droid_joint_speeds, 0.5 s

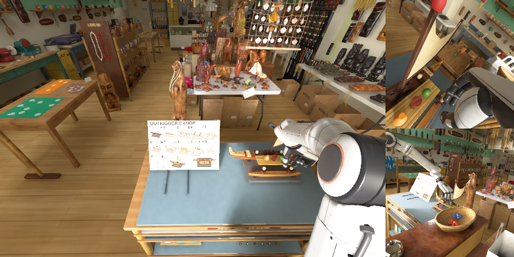R joints -2 25 100 -60 52 76, 694 -77 157, -1 0 -100, 56 -83 0, 22, tips 21 44 177, 33 88 178, 9 88 178, -14 57 94, -30 56 84. Torso joints 565. Base. Camera 22 189 804, 72 30 -62, 38 -92 0

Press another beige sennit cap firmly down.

[0.10, 0.15, -0.16, 0.05, -0.05, -0.07, 0.84, 0.000, 0.000, 0.000, 0.000, 0.000, 0.000, 0.000, 0.000, 0.000, 0.000, 0.000, 0.000, 0.000, 0.000, 0.000, 0.000, 0.000, 0.000, 0.000]
